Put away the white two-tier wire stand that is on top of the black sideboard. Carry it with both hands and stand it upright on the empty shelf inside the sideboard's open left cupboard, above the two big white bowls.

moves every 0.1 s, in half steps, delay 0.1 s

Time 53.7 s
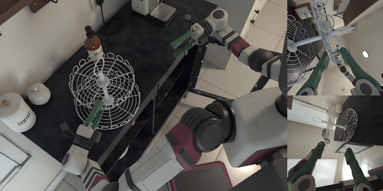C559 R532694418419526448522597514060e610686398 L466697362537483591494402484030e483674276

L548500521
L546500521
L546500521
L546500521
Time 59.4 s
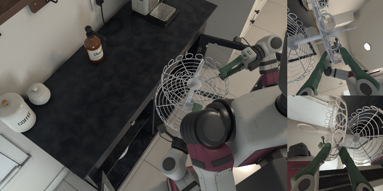C559 R573693387414527456524596512025e636718370 L547692353543486589493401488029e555687255

hold
R500502500 L502500500
R500508500e500510498 L502506500e506516505
R500516500e500520498 L502512500e504524504
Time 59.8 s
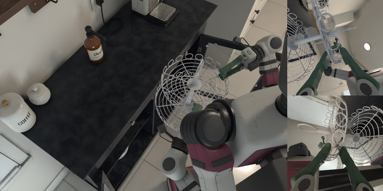C559 R573694387415527455524596512025e635719370 L548693353543486589493401488029e556688255

R500522498e500526498 L502518500e504530504
R500526498e500530498 L502524500e504536504
R500532498e500536498 L502530500e504542504
R500538500e498540498 L500536500e504546504
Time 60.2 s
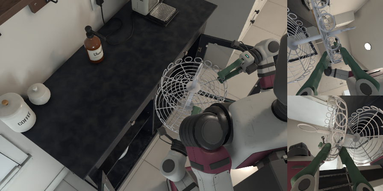C559 R573701387414527456524596512025e636726370 L548699353543486589493401488029e556695255

R498544500e499544494 L500542500e505548507
R500550498e499546490 L500548500506500499500e507550509
R500548498498502502500e501544492 L502544500e505550507
R500542498e500544496 L502540500e504548504
